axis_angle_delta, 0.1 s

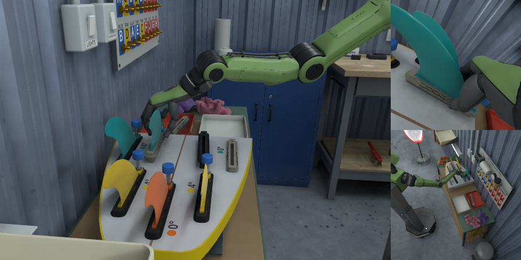R 668 -504 143, 14 -9 -99, 71 -68 16, 26, tips 15 26 125, 23 67 125, 6 67 125, -10 40 66. Base. Camera 1133 233 485, -58 -73 -36, -78 62 1

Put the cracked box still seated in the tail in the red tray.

position: 0.0 0.0 0.9; rotation: 0.03 0.01 -1.00 0.5; gripper: 2.7; thumb: 0.0 0.0 0.0; index: 0.0 0.0 0.0; middle: 0.0 0.1 0.0; ring: 0.0 0.0 0.0
base: 0.0 0.0 0.0
